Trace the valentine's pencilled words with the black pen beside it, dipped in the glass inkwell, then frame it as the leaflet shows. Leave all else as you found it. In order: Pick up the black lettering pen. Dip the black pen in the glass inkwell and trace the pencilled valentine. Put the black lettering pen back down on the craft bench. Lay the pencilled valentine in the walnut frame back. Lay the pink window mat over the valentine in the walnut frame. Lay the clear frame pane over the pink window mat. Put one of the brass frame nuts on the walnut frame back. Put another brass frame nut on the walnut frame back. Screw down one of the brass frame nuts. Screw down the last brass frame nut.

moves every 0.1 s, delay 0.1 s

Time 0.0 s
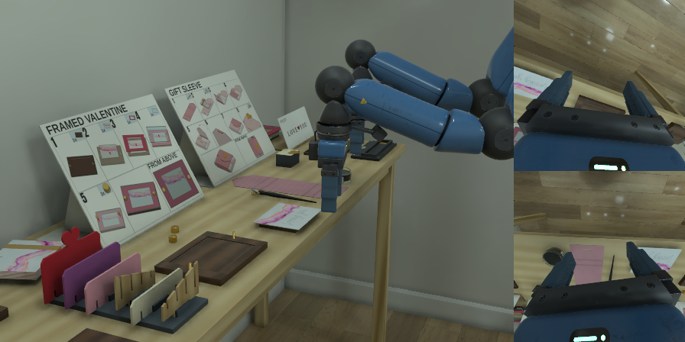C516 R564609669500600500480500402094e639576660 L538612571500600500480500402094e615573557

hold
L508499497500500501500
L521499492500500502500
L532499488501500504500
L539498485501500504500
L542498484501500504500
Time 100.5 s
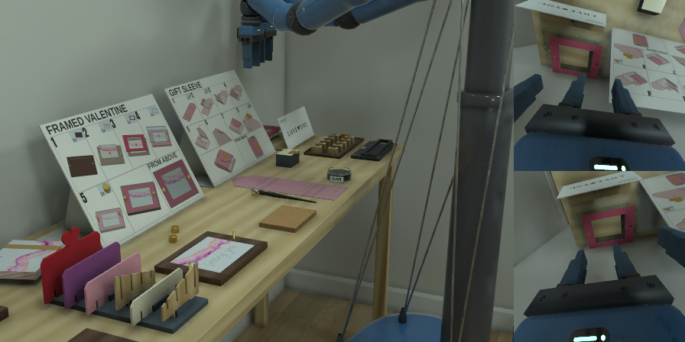C516 R506576843500600500458500409049e571533801 L495576811500600500458500409049e533533744

B514487499
B510492499
B504496500
hold
hold
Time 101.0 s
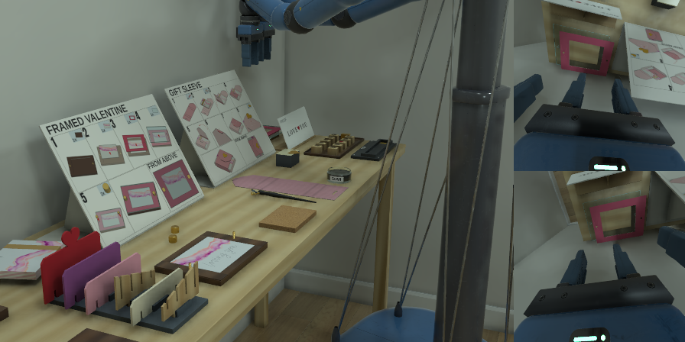C516 R505576852500600500458500409049e571533807 L494576820500600500458500409049e532532750

hold
hold
hold
hold
hold
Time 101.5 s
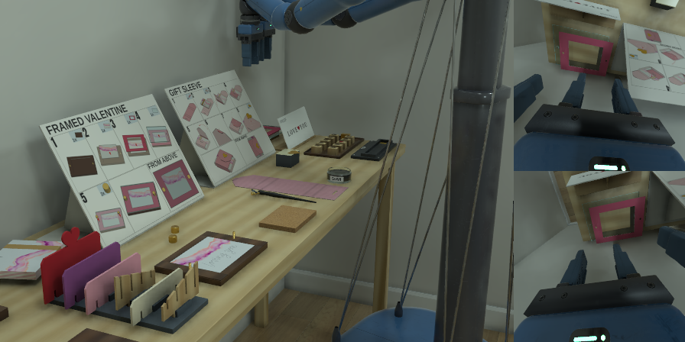C516 R505576851500600500458500409049e571533807 L495576819500600500458500409049e532533750

hold
hold
L501500499
R500503500e500504500 L500503500e500504500
R500509500e500509500 L500509500e500509500
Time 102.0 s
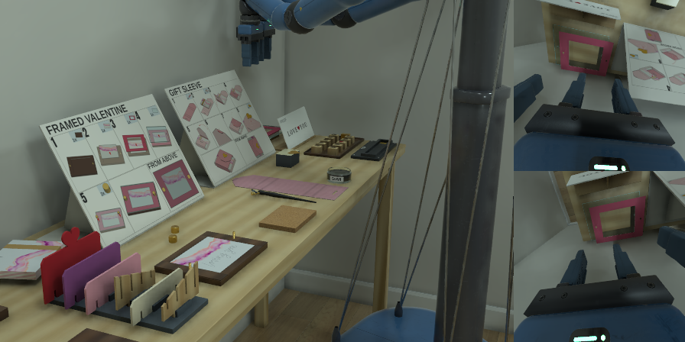C516 R505576851500600500458500409049e571533807 L495576819500600500458500409049e532533750

R500515500e500515500 L500514500e500514500
R500519500e500519500 L500519500e500518500
R500523500e500521500 L500523500e500521500
R500525500e500522500 L500525500e500522500
R501524500e500522500 L500524500e500522500
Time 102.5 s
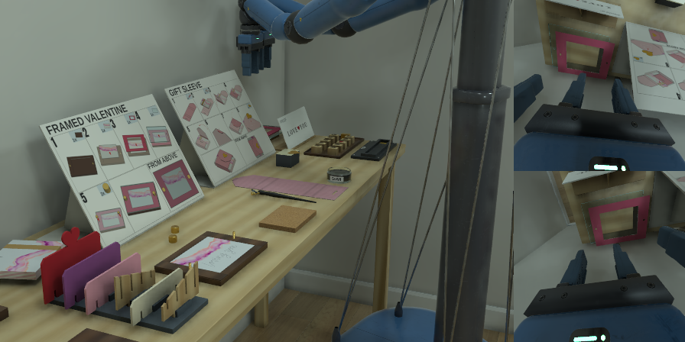C516 R505585851500600500458500409049e571541807 L494585819500600500458500409049e532541750

R501521500e500522500 L500521500e500521500
R500519500e500521500 L501520500e500521500
R500520499e500521500 L501520499e500522500
R500521499e500521500 L500521499e500521500
R500519499e500520500 L500519500e500520500
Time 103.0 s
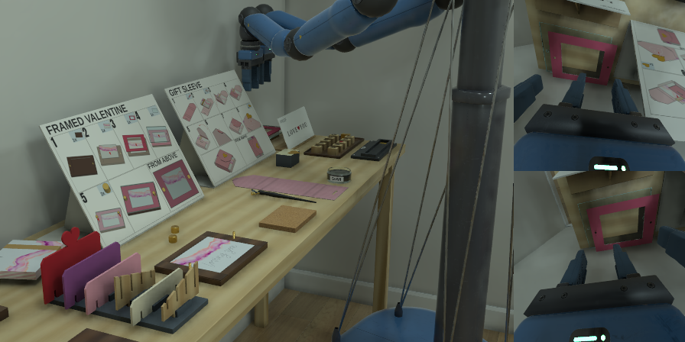C516 R505598851500600500458500409049e571555807 L495599819500600500458500409049e533555750

R500519500e500520500 L500519500e500520500
R500520500e500521500 L500520500e500521500
R501521500e500521500 L500520500e500521500
R501520500e500521500 L500520500e500521500
R500520500e500521500 L501520500e500521500
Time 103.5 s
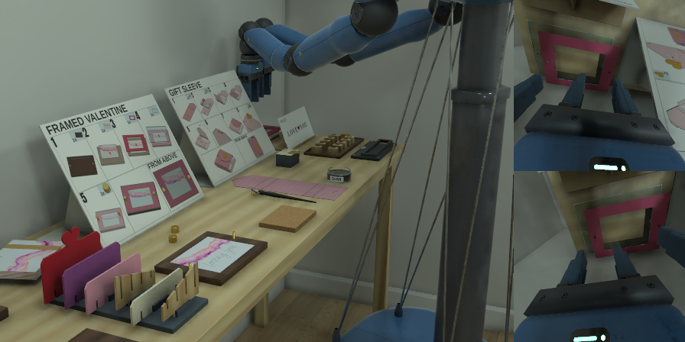C516 R505610851500600500458500409049e571567807 L494610819500600500458500409049e532566750

R500522500e500521500 L501522499e500522500
R500520500e500520500 L500520499e500521500
R500519499e500520500 L500519500e500520500
R500518499e500520500 L500519500e500520500
R500517500e500520500 L500517500e500519500
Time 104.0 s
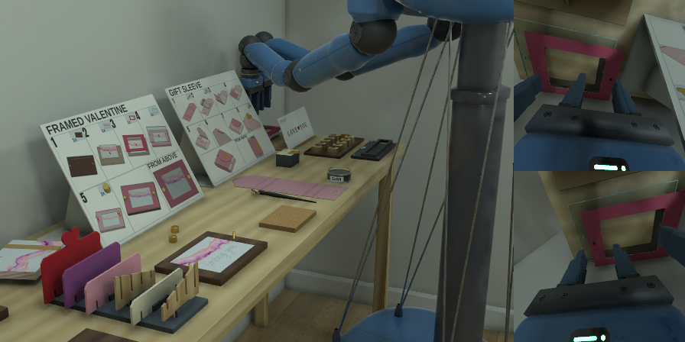C516 R505621851500600500458500409049e571578807 L495622819500600500458500409049e532578750

R501512500e499517501 L500512500e500517501
R501506500e500510500 L500506500e500510501
hold
hold
hold
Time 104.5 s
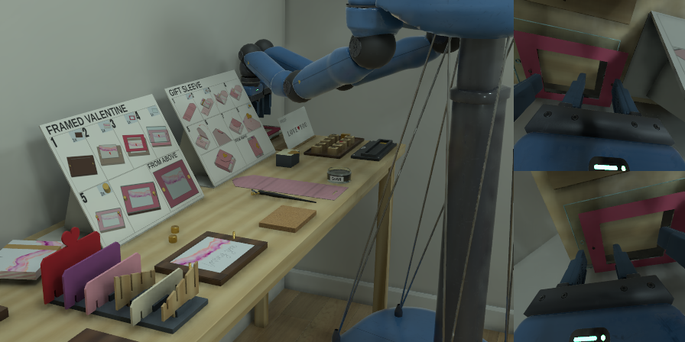C516 R505626851500600500458500409049e571583807 L494626819500600500458500409049e532582750

hold
hold
R503505501
R507510502
R509512502
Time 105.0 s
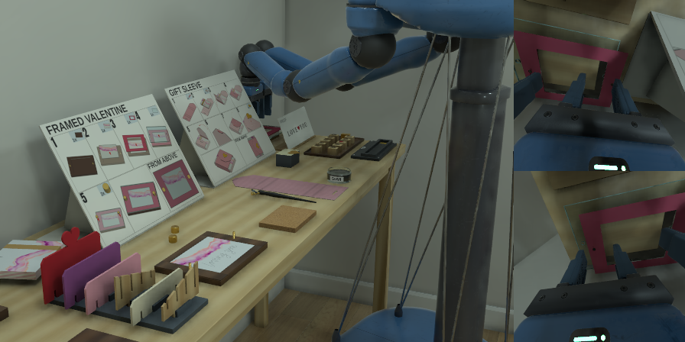C516 R507628851500600500458500409049e572585807 L494626819500600500458500409049e532582750

R508512502
R505513502
R502514501
R500513500
R500511499
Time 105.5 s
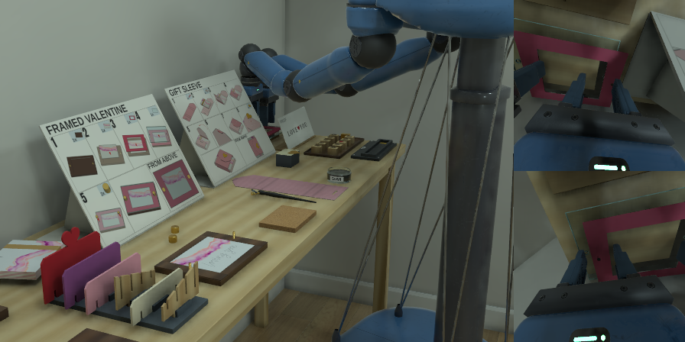C516 R509635852500600500458500409049e574589807 L494626819500600500458500409049e532582750

R500508499
R500505500
R500502500
hold
L500500500
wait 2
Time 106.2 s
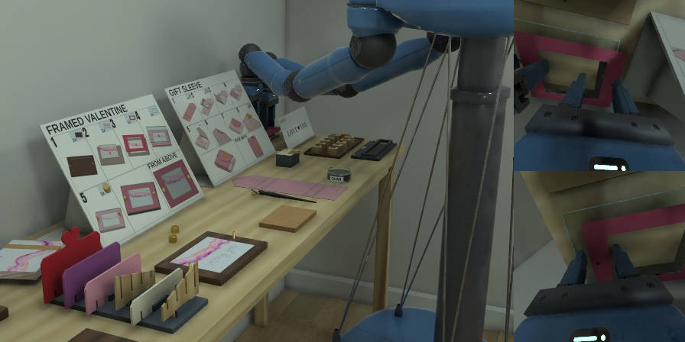C516 R509637852500600500458500409049e574589807 L495626819500600500458500409049e532583750

hold
R500501500500500500496
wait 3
R500501500500500500496
R500501500500500500496
R500501500500500500496
R500501500500500500496
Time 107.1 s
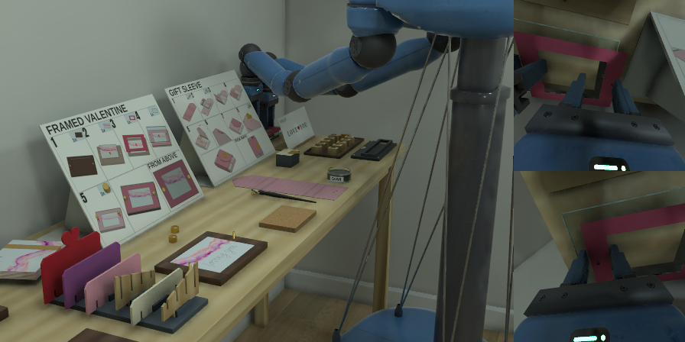C516 R509637852500600500458500409040e574589807 L495626819500600500458500409049e532583750

R501501500500500500496
R501501500500500500496
R500501500500500500496
hold
R501501500500500500496
R502499501
